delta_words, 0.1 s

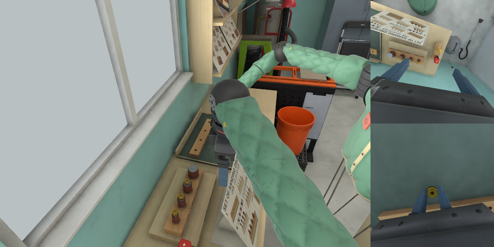R 150 1003 1219, 0 100 0, -32 0 -95, 26. L 81 475 448, 0 100 0, -26 0 -97, 110. Base. Camera 1058, -4 59 81, 100 6 0

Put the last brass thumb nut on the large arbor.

R left 21 up 22 near 44 tipaway 0 close 26 L near 1 B500500500
